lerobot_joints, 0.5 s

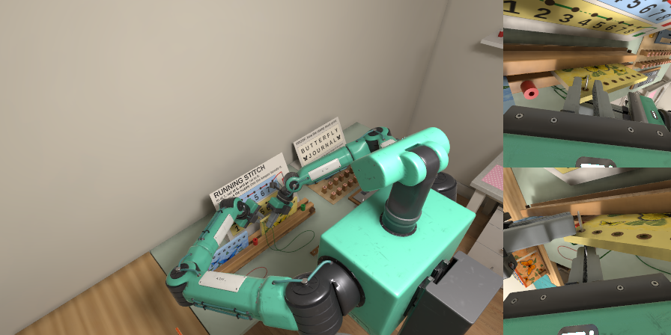R joints 73 36 -103 96 -80 36 -134, 558 -43 141, -1 62 -78, 0 -78 -62, 3. L joints 63 26 -85 84 91 -50 49, 606 -26 151, -1 -62 -79, 1 -79 62, 18. Torso joints 788. Base. Camera -138 555 1279, 60 -45 -66, -63 -77 -5
{"right_j1.pos": 73.1, "right_j2.pos": 36.5, "right_j3.pos": -103.3, "right_j4.pos": 95.9, "right_j5.pos": -79.8, "right_j6.pos": 36.4, "right_j7.pos": -133.5, "right_grip.pos": 2, "left_j1.pos": 63.3, "left_j2.pos": 25.8, "left_j3.pos": -84.9, "left_j4.pos": 84.2, "left_j5.pos": 91.4, "left_j6.pos": -49.8, "left_j7.pos": 48.7, "left_grip.pos": 16, "t1.pos": 787.9, "forward.pos": 0.0, "left.pos": 0.0, "turn_left.pos": 0.0}

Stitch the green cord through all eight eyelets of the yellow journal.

{"right_j1.pos": 73.0, "right_j2.pos": 36.1, "right_j3.pos": -102.8, "right_j4.pos": 94.8, "right_j5.pos": -79.0, "right_j6.pos": 36.9, "right_j7.pos": -134.4, "right_grip.pos": 0, "left_j1.pos": 63.1, "left_j2.pos": 24.6, "left_j3.pos": -86.2, "left_j4.pos": 83.0, "left_j5.pos": 91.1, "left_j6.pos": -48.3, "left_j7.pos": 48.9, "left_grip.pos": 16, "t1.pos": 787.1, "forward.pos": 0.0, "left.pos": 0.0, "turn_left.pos": 0.0}
